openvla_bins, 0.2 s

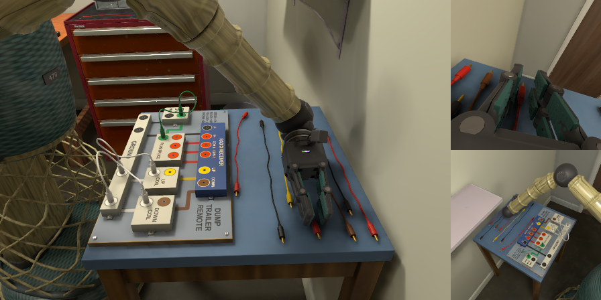R 170 115 616, 6 82 -57, -100 6 -2, 21. Camera 493, -3 -82 -58

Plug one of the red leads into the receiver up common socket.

128 132 130 128 128 128 48
